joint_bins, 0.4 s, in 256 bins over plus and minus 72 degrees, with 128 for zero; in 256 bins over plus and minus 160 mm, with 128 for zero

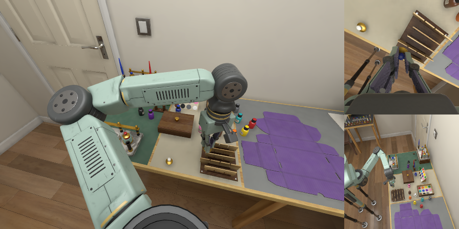R joints -38 103 68 131 65 97 72, 506 -171 141, 0 -1 -100, 18 -98 1, 11. Torso joints 572. Base. Camera 239 -9 547, 73 -8 -68, -11 -99 0

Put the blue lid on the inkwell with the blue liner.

100 127 127 127 128 129 157 0 128 128 128 128
